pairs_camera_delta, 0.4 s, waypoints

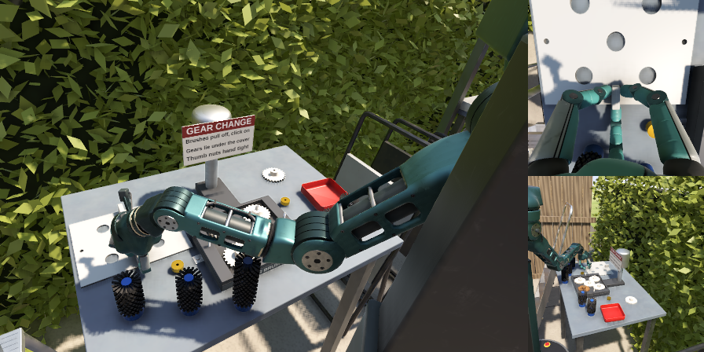R -293 179 740, -28 57 77, 96 18 21, 24, tips 0 -16 152, 14 8 153, -25 14 151. Base. Camera 624, 10 -82 -57

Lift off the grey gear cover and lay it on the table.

position x=+0 y=+0 z=+0 rotation rx=+0.1 ry=+0.0 rz=+0.1 grip=+39 thumb thumb_x=+0 thumb_y=-21 thumb_z=+0 index index_x=+20 index_y=+11 index_z=+0 middle middle_x=-18 middle_y=+10 middle_z=+1 | base forward=+0 left=+0 turn_left=+0.0
